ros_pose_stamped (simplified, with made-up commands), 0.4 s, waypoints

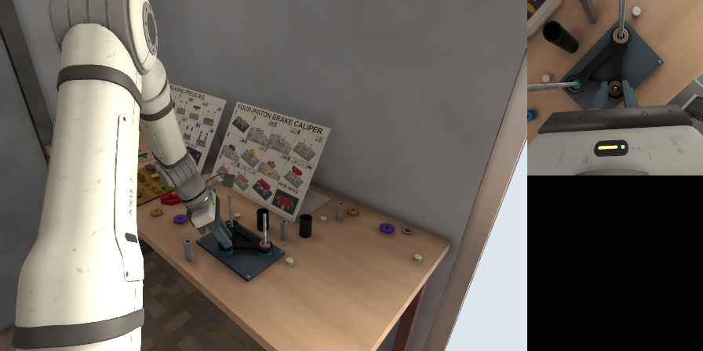R 491 270 48, 30 -30 -91, -71 -71 0, 25. Base. Camera 46 -217 571, 68 56 -47, 63 -78 -1
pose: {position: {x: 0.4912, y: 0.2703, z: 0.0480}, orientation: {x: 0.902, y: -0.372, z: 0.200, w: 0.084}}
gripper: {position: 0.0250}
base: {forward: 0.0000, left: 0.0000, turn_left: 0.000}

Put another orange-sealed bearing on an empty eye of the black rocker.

pose: {position: {x: 0.4914, y: 0.2703, z: 0.0506}, orientation: {x: 0.902, y: -0.373, z: 0.200, w: 0.083}}
gripper: {position: 0.0400}
base: {forward: 0.0001, left: 0.0000, turn_left: 0.001}
